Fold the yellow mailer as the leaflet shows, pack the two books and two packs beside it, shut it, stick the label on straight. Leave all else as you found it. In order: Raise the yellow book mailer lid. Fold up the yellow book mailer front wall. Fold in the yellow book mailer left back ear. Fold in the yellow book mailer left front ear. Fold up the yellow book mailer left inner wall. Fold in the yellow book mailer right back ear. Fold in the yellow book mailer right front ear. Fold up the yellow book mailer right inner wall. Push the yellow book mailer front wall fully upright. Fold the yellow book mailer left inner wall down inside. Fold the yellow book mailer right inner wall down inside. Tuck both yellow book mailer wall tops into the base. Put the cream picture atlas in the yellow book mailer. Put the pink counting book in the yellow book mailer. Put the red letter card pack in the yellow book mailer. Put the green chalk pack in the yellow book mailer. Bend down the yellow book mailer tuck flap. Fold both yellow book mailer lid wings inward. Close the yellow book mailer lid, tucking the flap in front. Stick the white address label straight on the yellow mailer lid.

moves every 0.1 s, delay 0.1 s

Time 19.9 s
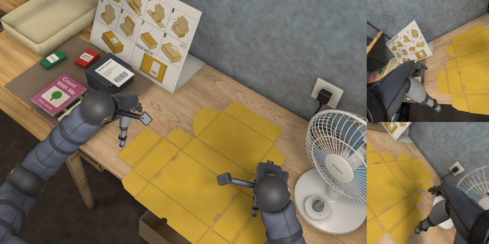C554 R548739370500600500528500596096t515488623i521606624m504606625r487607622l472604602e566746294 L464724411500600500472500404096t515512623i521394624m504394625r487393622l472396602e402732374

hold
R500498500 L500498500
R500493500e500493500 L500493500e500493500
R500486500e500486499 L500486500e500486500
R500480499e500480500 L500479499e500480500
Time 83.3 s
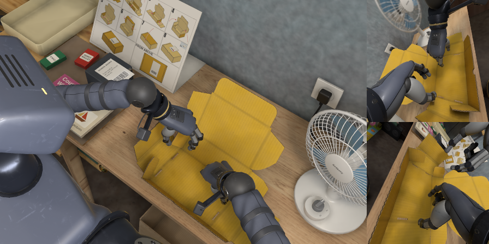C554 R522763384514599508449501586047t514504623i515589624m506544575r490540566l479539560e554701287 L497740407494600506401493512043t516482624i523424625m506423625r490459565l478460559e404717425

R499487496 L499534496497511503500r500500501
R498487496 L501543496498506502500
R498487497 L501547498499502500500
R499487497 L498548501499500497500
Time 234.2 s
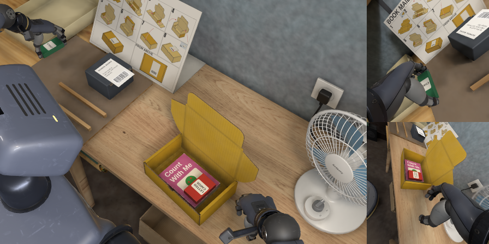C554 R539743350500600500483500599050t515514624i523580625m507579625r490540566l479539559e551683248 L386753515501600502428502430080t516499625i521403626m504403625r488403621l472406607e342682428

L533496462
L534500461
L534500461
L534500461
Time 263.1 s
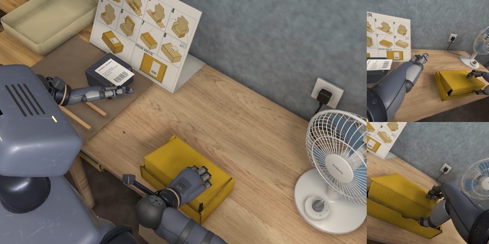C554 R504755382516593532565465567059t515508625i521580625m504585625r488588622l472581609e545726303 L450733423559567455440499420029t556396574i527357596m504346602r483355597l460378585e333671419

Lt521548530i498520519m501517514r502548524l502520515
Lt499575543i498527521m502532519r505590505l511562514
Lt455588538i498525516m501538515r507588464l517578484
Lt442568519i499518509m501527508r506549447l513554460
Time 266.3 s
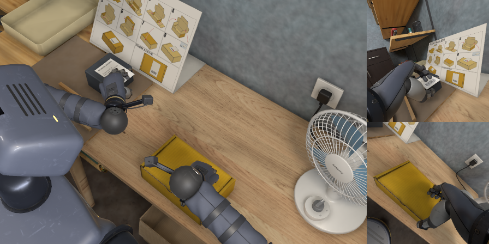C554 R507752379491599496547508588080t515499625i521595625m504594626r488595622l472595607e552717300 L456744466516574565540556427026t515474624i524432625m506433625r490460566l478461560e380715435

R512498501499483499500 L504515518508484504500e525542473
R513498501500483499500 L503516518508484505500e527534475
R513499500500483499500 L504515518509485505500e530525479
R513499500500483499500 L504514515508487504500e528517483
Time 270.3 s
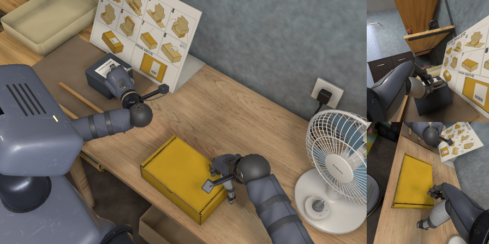C554 R526750380504599490461510592080t515499625i521595625m504594626r488595622l472595607e561698288 L449752484484562577555570455002t515463624i524447626m506444625r490460566l478461560e394743410

L501501499t500496500m500504500
L500500500t500495500m500503500
L498495501t500497499i499504499m500501499l501500499e501502496
L497489502t501493497i498506498m500502498r500500498l501500498e501502496
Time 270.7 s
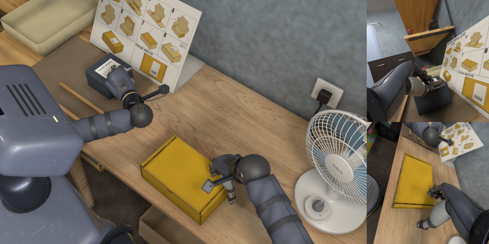C554 R526750380504599490461510592080t515499625i521595625m504594626r488595622l472595607e561698288 L450752484484561577555571455000t515461625i524448626m506447626r490460566l478461560e395744409

L497485502t501488495i498508497m500504497r500500497l501500497
L497482502r500500497
L498477501r500500497l501500497e503502498
L498472501m499505498r500500497e505503497
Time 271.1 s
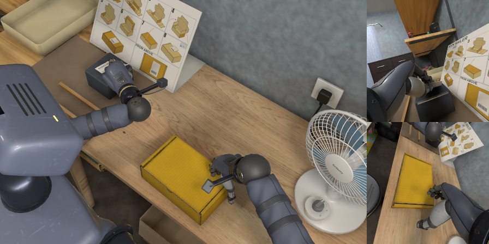C554 R526750380504599490461510592080t515499625i521595625m504594626r488595622l472595607e561698288 L448745485484562577555571455000t515461624i524451625m507448625r490460563l479461557e394744409

L499471500i498505498r500500497l500500498
L501472497501502500500r500500497l500500498e504500500
L507480484501508500500l500500498e499506488
L515488471501514499500r500499497l500499498
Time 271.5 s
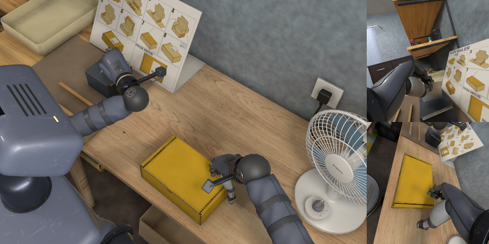C554 R526750380504599490461510592080t515499625i521595625m504594626r488595622l472595607e561698288 L449733484486561578554571454000t515460624i524450625m506448625r490460559l479461554e396745409

L518493465501517499500
L519497463501518499500
L520499464501518499500r499499499l500499499
L520499464500518499500e484502493
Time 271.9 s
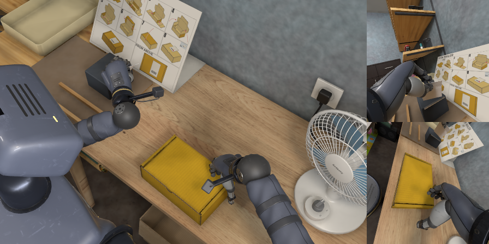C554 R526750380504599490461510592080t515499625i521595625m504594626r488595622l472595607e561698288 L458730468508561579541570442000t515460624i524450625m506448625r490459557l479460552e391748402

L520499464500518499500e485501495
L520500464500518499500m500504498r500498499l500499499e486501494
L520500465501518499500e486500494
L520502465501519499500e487500495
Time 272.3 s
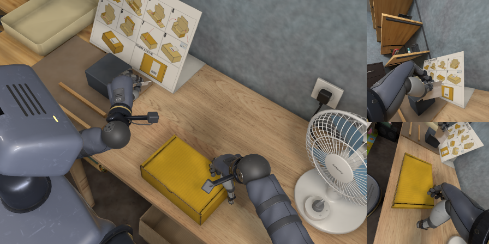C554 R526750380504599490461510592080t515499625i521595625m504594626r488595622l472595607e561698288 L468730452530560574525570433000t515460624i524450625m506448625r490457556l478459551e385749399

L520503465500519499500e487500497
L520504465500518499500e489499498
L520504465500518499500e490497499
L520505465500519499500e491497500
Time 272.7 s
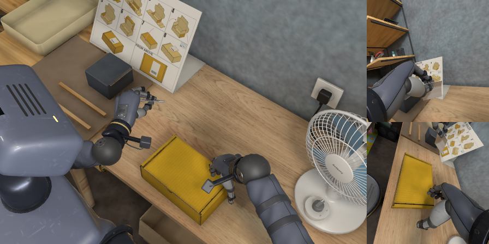C554 R526750380504599490461510592080t515499625i521595625m504594626r488595622l472595607e561698288 L477731436550559564506571430000t515460624i524450625m506448625r490457556l478458551e380749397

L521505465500519498500e492498501
L521505465500518498500e495498503
L521505465501518499500
L521505466501519499500
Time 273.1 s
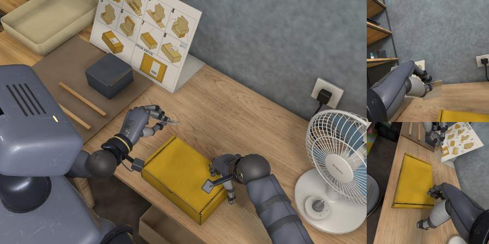C554 R526750380504599490461510592080t515499625i521595625m504594626r488595622l472595607e561698288 L487733420567558548488571431000t515460624i524450625m506448625r490457556l478458551e377748397

L520505466500519499500
L520504466500518499500e503497507
L521504466500518499500e507498509
L520504469500517499500e507498508
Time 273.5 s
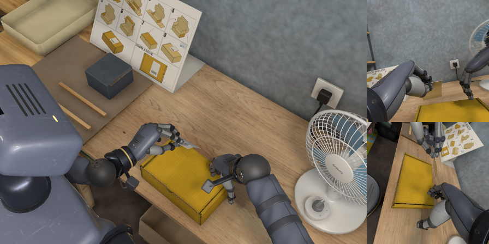C554 R526750380504599490461510592080t515499625i521595625m504594626r488595622l472595607e561698288 L497735403578556528471572437000t515460624i524450625m506448625r490457556l478458551e377747399

L513503480500511499500
hold
L500500500500501500500
hold
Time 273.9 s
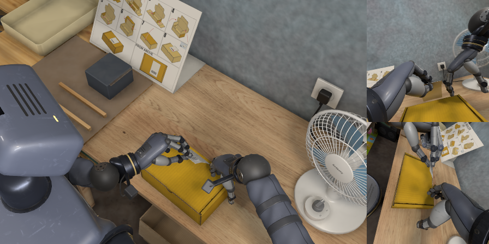C554 R526750380504599490461510592080t515499625i521595625m504594626r488595622l472595607e561698288 L501736396581556517463572441000t515460624i524450625m506448625r490457556l478458551e379747401

hold
L499505499499500500500
L498510498
L497512498499499500500
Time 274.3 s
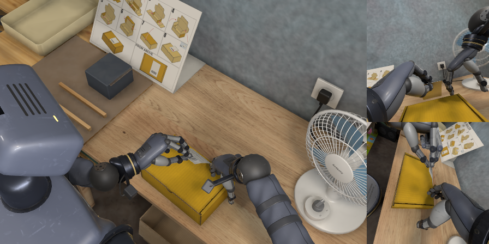C554 R526750380504599490461510592080t515499625i521595625m504594626r488595622l472595607e561698288 L501738396581556517463572441000t515460624i524450625m506448625r490457556l478458551e379747401

L497511498498499499500
L497511497498499499500
L496511495
L495512494
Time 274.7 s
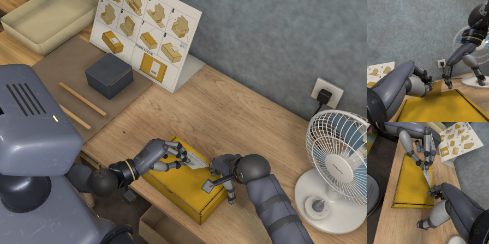C554 R526750380504599490461510592080t515499625i521595625m504594626r488595622l472595607e561698288 L500743395582555517465571439000t515460624i524450625m506448625r490457556l478458551e376748397

L494513494
L494513494e494500497
L495513494
L496514496
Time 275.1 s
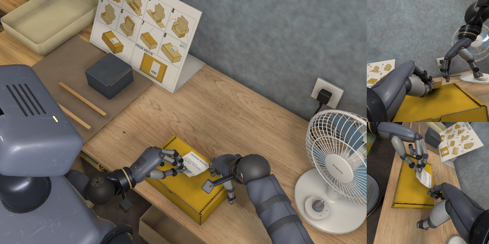C554 R526750380504599490461510592080t515499625i521595625m504594626r488595622l472595607e561698288 L497748392582555517465571439000t515460624i524450625m506448625r490457556l478458551e373748395

L497514496
L497514497
L498514497
L498508498
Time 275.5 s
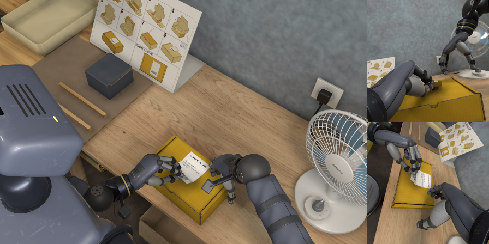C554 R526750380504599490461510592080t515499625i521595625m504594626r488595622l472595607e561698288 L496755390582555517465571439000t515460624i524450625m506448625r490457556l478458551e371748393

hold
L500500500
hold
R498500501
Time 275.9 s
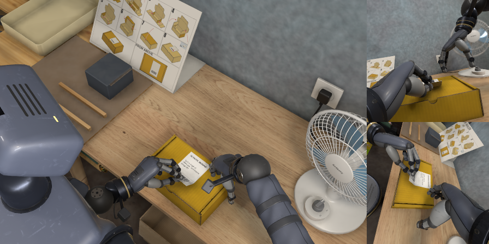C554 R526750380504599490461510592080t515499625i521595625m504594626r488595622l472595607e561698288 L496756390582555517464571439000t515460624i524450625m506448625r490457556l478458551e371748392

R491502508 L500499499500499500500
R482503516500499500500 L500499498500498500500
R478504520 L500500497500497500500
R479504520 L500500497t503489496
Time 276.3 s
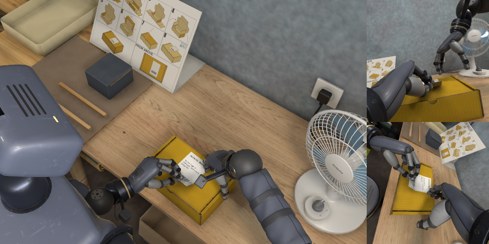C554 R521751384504599490461510591080t515499625i521595625m504594626r488595622l472595607e561700292 L496756390581555518466571438000t514460624i524451625m506448625r490457556l478458551e371749391

R482506516
R486509512 L500500498
R492511508
R495511504
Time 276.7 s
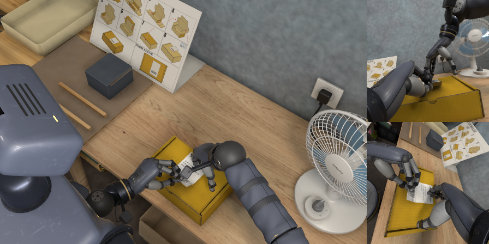C554 R514754391504599490461511591080t515499625i521595625m504594626r488595622l472595607e558704302 L496756389581555520467571438000t515460624i524451625m506447625r490457556l478458551e372749389

R497511502
R497510502
R498508500m500502500
Rm500504501
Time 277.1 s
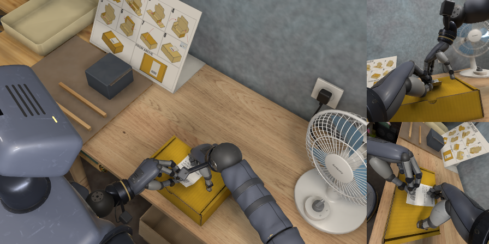C554 R513757393504600492461509592078t515499625i521595625m504590624r488595622l472595607e557707304 L496756389581555520467571438000t515460624i524451625m506447625r490457556l478458551e372749389

R500506499m500506501
Rm501506501
Rm501507501 Lt502492498i499504499
Lt501497499i500501499m500502499
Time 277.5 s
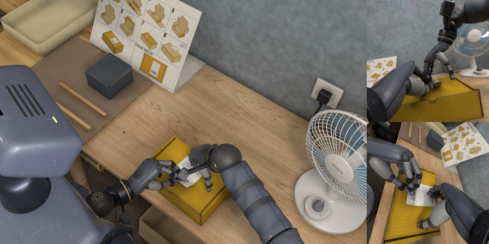C554 R513757393504600493461508592078t515499625i521594625m504591624r488595622l472595607e557707304 L496756389581555520466571438000t515460624i524451625m506447625r490457556l478458551e372749389

Rm501508502 Lt500501500i500499500m500499500
Rm501509502 Lt500502500i500498500m500498500
R500506499m501510502 Lt500503500i500496500m500496500
Rm501511501 Lt500504500i500495500m500495500
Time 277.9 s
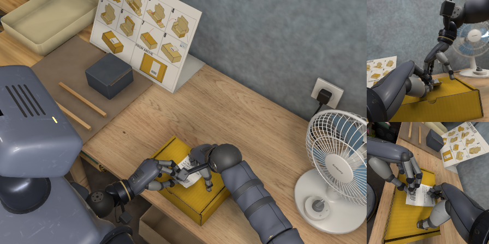C554 R513757393504600493461508592079t515499625i521595625m504591625r488595622l472595607e557707304 L496756389581555519466571438000t514462624i524449625m506445625r490457556l478458551e372749389

Lt501509500i500489500m500493500r500502504l500502504
Rm501512501 Lt501509500l500501503
Lt502508500r500502506l501502505
Rm500513501 Lt502506500r500500504l501500503
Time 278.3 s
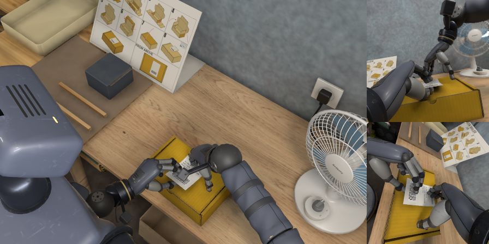C554 R513757393504600493461508592079t515499625i521595625m504591625r488595622l472595607e557707303 L496756389581555520467571438016t514470624i524439625m506438625r490459560l478460554e372749389

Rm500514501 Lr500500504l500500503
Rm500515501 L500499500l500500502
Lt503503501r500500502
Rm500516500 L500499500t501499501r500500502l501500501
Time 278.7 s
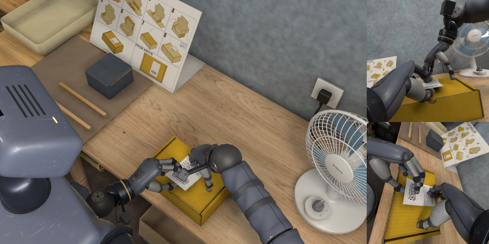C554 R513757393504600493461508592079t515499625i521595625m504592625r488595622l472595607e557707303 L496756389581555520466571438021t515474624i524438625m506438625r490459564l478460558e372749389

L500499501t500495500l501500501
Lt499495500r500501501
Rm500514500 Ll500501501
L497500498
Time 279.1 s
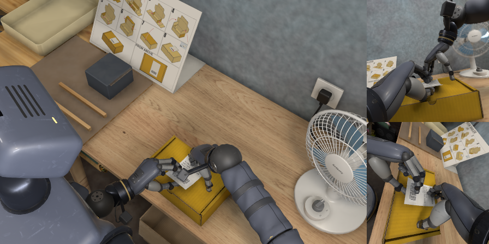C554 R513757392504600493461508592080t515499625i521595625m504595625r488595622l472595607e557707303 L496755389581555520466571438017t515470624i524438625m506438625r490460566l479461559e372749389

L493500494
L491500491e494499497
Rm501513500 L491499492e494498498
Rm501511500 L487498494e490496498
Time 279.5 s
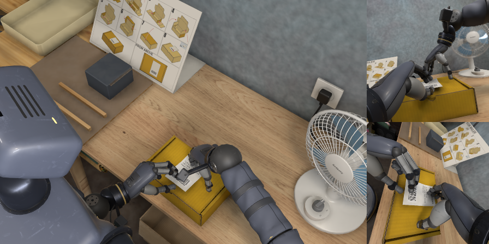C554 R513757393504600493461508592082t515499625i521595625m504598625r488595622l472595607e557707303 L493755385581555520467571438016t515469624i524438625m506438625r490460566l479461560e370749388

L483497496e484494499
Rm500509500 L478495500e480491503
R499506499m500508501 L474493505e476486508
R495499494 L470489517e471478517
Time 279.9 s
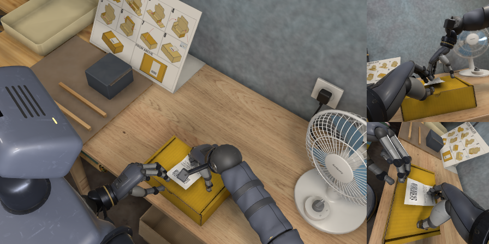C554 R513757392504600493461508592082t515499625i521595625m504598625r488595622l472595607e557707303 L484753384581556520466571438016t515469624i524438625m506438625r490460566l479461560e363746388

R490493489m501506501 L466486528e467469525
R486495485m501501500 L464485532e466462528
R485501483m500492499 L464484531500499500500e467456528
R490509487m499491499 L464484531e470451528
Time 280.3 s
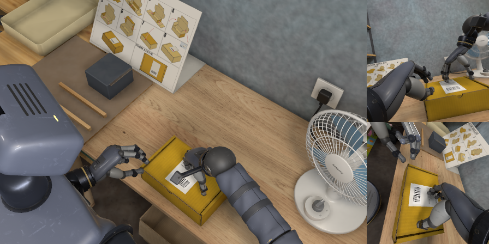C554 R508756387504600491461510591085t515499625i521595625m505603626r488595622l472595607e558707302 L469747396581556519466571438016t515469624i524438625m506438625r490460566l479461560e349733398

R496510494 L465485532
R497499497m500497500 L465486532
R496491494m501497501 L467486530
R490491488 L480491518
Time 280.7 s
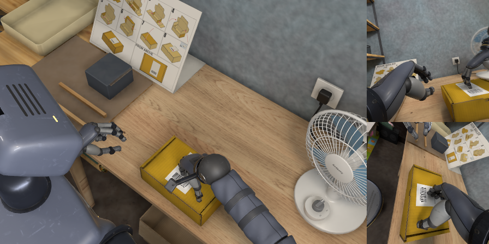C554 R505756384504600491461510591081t515499625i521594625m504595625r488595622l472595607e557708300 L453740410581556520466570437016t515469624i524438625m506438625r490460566l479461560e336709411

R485497482e501498494 L494497505
R487504485
R494508492
R497510497
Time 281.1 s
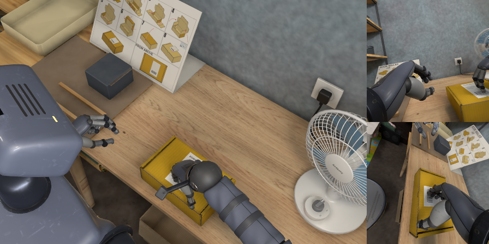C554 R500756378504599491461510591080t515499625i521594625m504594625r488595622l472595607e558707298 L450738412581556520467571437016t515469624i524438625m506438625r490460566l479461560e334699414

R498510499
R499507499m500501500
hold
Rm500503501
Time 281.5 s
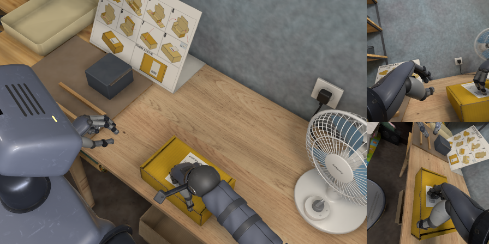C554 R500758378504600492461509592079t515499625i521595625m504592624r488595622l472595607e557709297 L450738412581556520467571438016t515469624i524438625m506438625r490460566l479461560e334699414

hold
R500504498m500504502 Lt500504500i499495500m500495500
R500494498 Lt500513500i499487500m500487500
R502483498m501504502 Lt500513500i500487500m500487500
R511474493m501500500 Lm500491500
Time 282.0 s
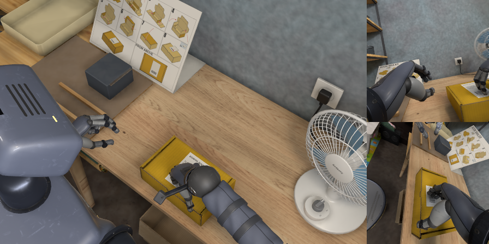C554 R500757378504600492461509592081t515499625i521595625m503595626r488595622l472595607e557708297 L450738412581556520467571437027t515474625i524432625m506432625r490460566l479461560e334699414

R521471484m500498499
R530473477
R535477473
R537479472 L500500500
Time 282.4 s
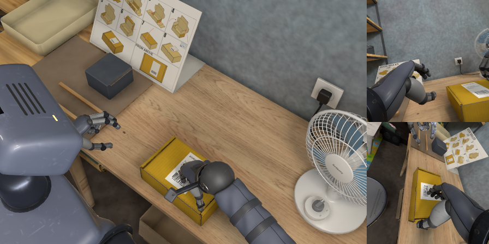C554 R508745372504599491461510591080t515499625i521595625m504595625r488595622l472595607e561699288 L450738413581556520467571437044t515483624i524424625m506423625r490460566l479461560e334699414

R535480474
R521488484
R507497495
hold
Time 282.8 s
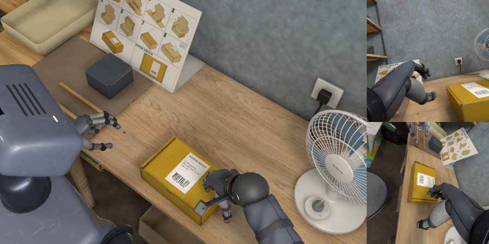C554 R521737361504600491461510591080t515499625i521595625m504594625r488595622l472595607e560690270 L450738412581556520467571438045t515483624i524424625m506423625r490460566l479461560e334699414

R500500501
hold
hold
hold
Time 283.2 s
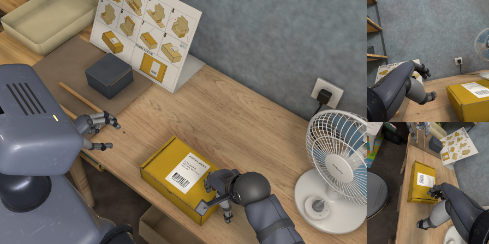C554 R522737361504599491461510591080t515499625i521595625m504594625r488595622l472595607e560690270 L450738413581556520467571437045t515483624i524424625m506423625r490460566l479461560e334699414

L500500499
hold
hold
hold
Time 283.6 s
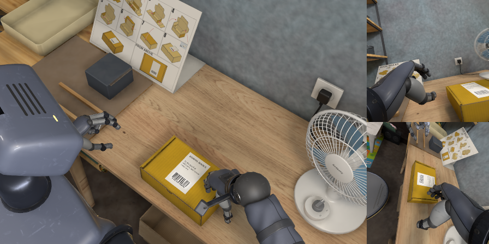C554 R522737361504599491461510591080t515499625i521595625m504594625r488595622l472595607e560690270 L450738412581556520467571437045t515483624i524424625m506423625r490460566l479461560e334699414

hold
hold
hold
hold
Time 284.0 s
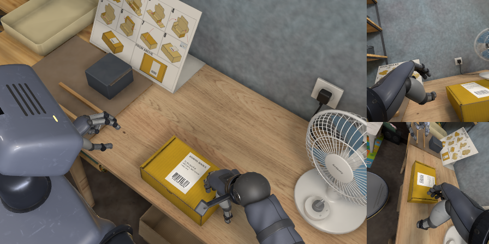C554 R522737361504599491461510591080t515499625i521595625m504594625r488595622l472595607e560690270 L450738412581556520467571437045t515483624i524424625m506423625r490460566l479461560e334699414

hold
hold
